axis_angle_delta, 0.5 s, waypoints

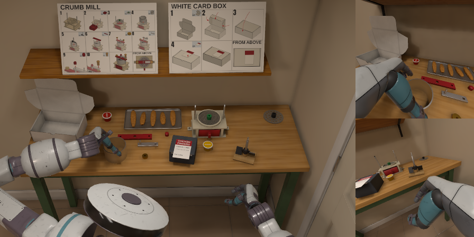R 659 -233 842, 17 69 -70, 97 -25 -1, 25, tips 22 26 153, 22 89 155, 9 54 93. L 701 360 931, 44 -34 -83, -63 -78 -1, 84, tips 22 14 152, 22 -127 154, 8 -55 93. Base. Camera -400 -335 2303, 69 23 -69, 32 -95 1

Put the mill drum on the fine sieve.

right position: 0.0 0.0 0.0; gripper: 2.5; thumb: 0.0 0.0 0.0; index: 0.0 -0.1 0.0; middle: 0.0 0.0 0.0
left position: 0.7 -0.7 -2.3; rotation: -0.06 0.92 -0.38 0.1; thumb: 0.0 0.0 0.1; index: 0.0 -0.3 -0.1; middle: 0.0 0.0 0.0
base: 0.0 0.0 0.0
